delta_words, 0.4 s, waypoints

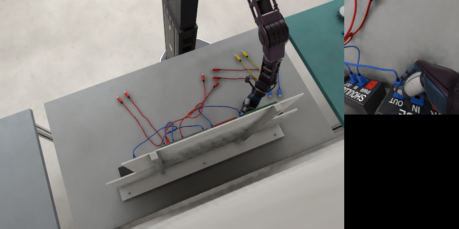R 304 1166 364, -48 7 -87, -6 99 11, 3, tips 14 29 104, 13 50 106, 6 38 52, -9 36 47, -18 35 43. Base. Camera 2058, -2 95 30, 100 2 0

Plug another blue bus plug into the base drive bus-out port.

R right 2 near 4 tipaway 0 close 3t499518493i503482493m500500500r500500500l500500500 B500500500
